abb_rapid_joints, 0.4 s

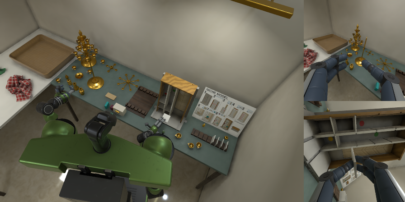R joints -20 -19 114 -48 -64 63, 515 -255 954, 84 -54 10, -8 5 99, 0, tips 0 -8 144, 12 8 146, -12 8 146. L joints 49 11 141 70 -97 76, 501 436 1221, 91 25 -35, 26 -96 0, 34, tips 0 26 145, 12 -25 147, -12 -25 146. Torso joints 633. Base. Camera -217 -183 2276, 56 2 -83, 14 -99 6
T_ROB_R: MoveAbsJ [-20.3,-19.1,114.4,-47.5,-63.7,62.6], vmax, fine, tool0;
T_ROB_R: g_MoveTo 0.0;
T_ROB_R: Set_thumb [0.0,-7.9,144.2];
T_ROB_R: Set_index [11.5,8.0,146.0];
T_ROB_R: Set_middle [-11.5,8.3,145.7];
T_ROB_L: MoveAbsJ [48.8,11.0,141.2,69.9,-97.0,76.0], vmax, fine, tool0;
T_ROB_L: g_MoveTo 33.7;
T_ROB_L: Set_thumb [0.0,25.6,145.2];
T_ROB_L: Set_index [11.5,-25.1,146.8];
T_ROB_L: Set_middle [-11.5,-25.2,146.5];
Set_torso [633.0];
Set_base [0.0,0.0,0.0];

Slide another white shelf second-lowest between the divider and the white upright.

T_ROB_R: MoveAbsJ [-19.2,-8.8,110.2,-45.7,-68.7,58.4], vmax, fine, tool0;
T_ROB_R: Set_thumb [0.0,12.9,132.7];
T_ROB_R: Set_index [11.5,-8.2,137.8];
T_ROB_R: Set_middle [-11.5,-6.9,138.5];
T_ROB_L: MoveAbsJ [48.9,11.0,141.3,70.1,-97.1,76.0], vmax, fine, tool0;
T_ROB_L: g_MoveTo 33.6;
T_ROB_L: Set_thumb [0.0,25.7,145.1];
T_ROB_L: Set_index [11.5,-25.2,146.7];
T_ROB_L: Set_middle [-11.5,-25.3,146.4];
